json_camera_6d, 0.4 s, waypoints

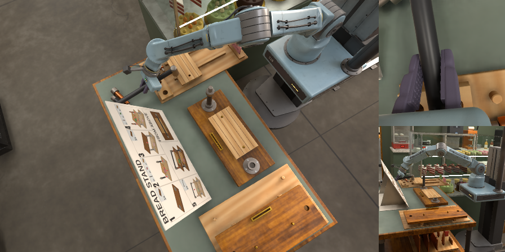R -198 -170 902, -47 52 72, -50 -82 27, 20. Base. Camera 853, -5 -32 -95
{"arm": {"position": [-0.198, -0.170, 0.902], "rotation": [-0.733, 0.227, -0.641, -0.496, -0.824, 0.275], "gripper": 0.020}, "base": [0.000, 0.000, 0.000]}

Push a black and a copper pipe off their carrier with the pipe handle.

{"arm": {"position": [-0.190, -0.183, 0.904], "rotation": [-0.735, 0.223, -0.640, -0.492, -0.826, 0.277], "gripper": 0.000}, "base": [0.000, 0.000, 0.000]}
